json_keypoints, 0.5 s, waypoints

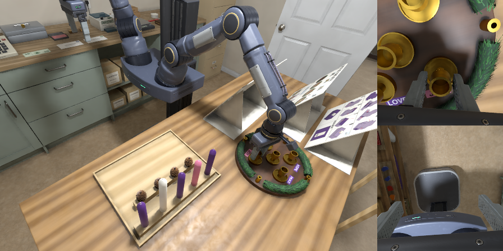R 372 -58 336, 0 0 -100, 0 -100 0, 110. L 107 723 57, 1 0 -100, 95 -31 0, 36. Base. Camera 667 812 643, -55 -46 -69, -70 71 9
{"right": {"points": [372.6, -57.4, 456.3, 372.4, 7.5, 336.2, 372.4, -122.5, 336.4]}, "left": {"points": [106.4, 722.1, 176.5, 133.9, 713.8, 56.6, 80.3, 731.4, 56.4]}, "base": [0.0, 0.0, 0.000]}

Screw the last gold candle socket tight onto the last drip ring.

{"right": {"points": [372.7, -57.5, 456.2, 372.6, 7.5, 336.2, 372.6, -122.5, 336.3]}, "left": {"points": [106.7, 722.5, 176.5, 128.3, 741.7, 56.7, 86.5, 703.8, 56.4]}, "base": [-0.1, 0.0, 0.000]}
